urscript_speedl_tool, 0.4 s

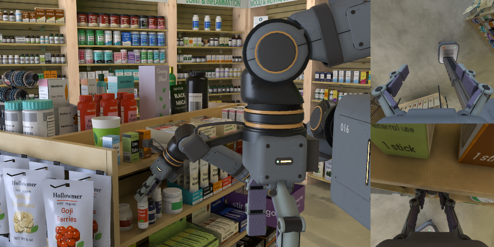R -122 392 1192, -56 77 29, 47 1 88, 29. L 95 222 449, 0 100 0, -9 0 100, 106. Camera 506, 0 15 99, 100 0 0

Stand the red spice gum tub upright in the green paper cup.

speedl(in_tool([0.042, -0.041, -0.193, 0.30, -0.40, 0.20]), a=5) # right
rq_move(205) # right
speedl(in_tool([0.000, 0.000, 0.000, 0.00, 0.00, 0.00]), a=5) # left
rq_move(0) # left
